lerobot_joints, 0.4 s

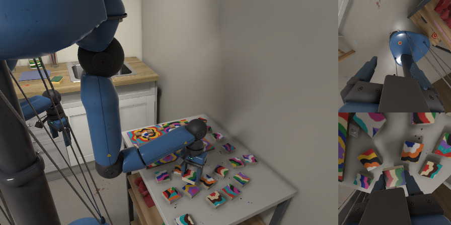R joints 38 -7 120 0 -113 -45, 315 -400 911, 0 -1 -100, 11 -99 1, 53. L joints 7 -49 143 0 -94 -7, 147 224 906, 0 0 -100, 0 -100 0, 94. Torso joints 746. Base. Camera -293 -671 1571, 73 47 -49, 56 -83 5
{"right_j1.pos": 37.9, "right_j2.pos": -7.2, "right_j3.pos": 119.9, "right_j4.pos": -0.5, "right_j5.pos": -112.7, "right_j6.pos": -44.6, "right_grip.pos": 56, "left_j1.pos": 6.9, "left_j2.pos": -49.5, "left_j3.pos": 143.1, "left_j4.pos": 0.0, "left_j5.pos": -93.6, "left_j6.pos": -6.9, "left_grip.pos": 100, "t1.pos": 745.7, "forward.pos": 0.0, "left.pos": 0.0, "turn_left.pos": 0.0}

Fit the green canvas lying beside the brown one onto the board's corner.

{"right_j1.pos": 12.8, "right_j2.pos": -9.8, "right_j3.pos": 123.7, "right_j4.pos": -0.1, "right_j5.pos": -114.0, "right_j6.pos": -49.8, "right_grip.pos": 45, "left_j1.pos": 7.0, "left_j2.pos": -49.5, "left_j3.pos": 143.1, "left_j4.pos": 0.0, "left_j5.pos": -93.6, "left_j6.pos": -7.0, "left_grip.pos": 100, "t1.pos": 745.7, "forward.pos": -0.1, "left.pos": 0.1, "turn_left.pos": 0.0}
